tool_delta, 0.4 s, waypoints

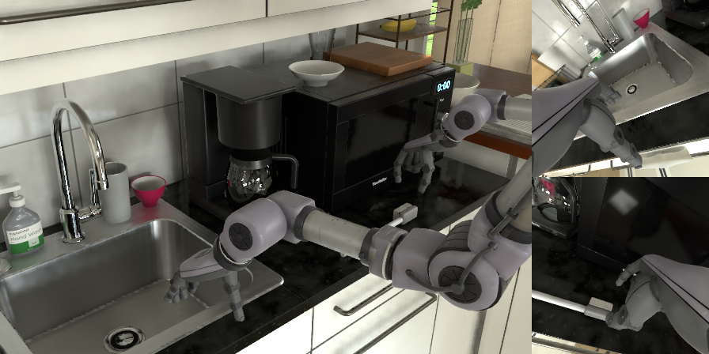R 353 628 1275, -12 99 -11, -54 3 84, 34, tips 15 13 124, 24 80 125, 5 44 74, -11 40 66, -27 38 60. L -93 651 840, 0 100 0, 82 0 -58, 96, tips 15 12 123, 26 -105 124, 5 -106 125, -16 -106 122, -40 -102 103. Base. Camera 725, 0 43 90, 100 0 0

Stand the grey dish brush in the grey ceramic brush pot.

R487501573500499502496t500503500i500497500m500500500r500499500l500500500 L500500500 B500500500
